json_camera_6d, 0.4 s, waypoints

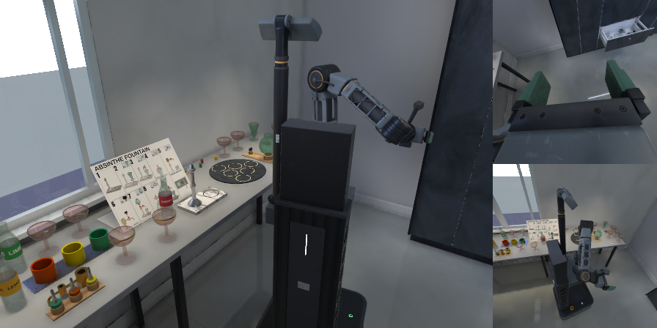R 613 -106 1237, 68 1 74, 72 23 -66, 94. Base. Camera 811, -2 -92 -40
{"arm": {"position": [0.613, -0.106, 1.237], "rotation": [0.177, -0.974, -0.143, 0.715, 0.227, -0.661], "gripper": 0.094}, "base": [0.000, 0.000, 0.000]}

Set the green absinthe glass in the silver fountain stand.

{"arm": {"position": [0.615, -0.106, 1.239], "rotation": [0.178, -0.974, -0.142, 0.715, 0.227, -0.661], "gripper": 0.094}, "base": [0.067, 0.003, 0.098]}
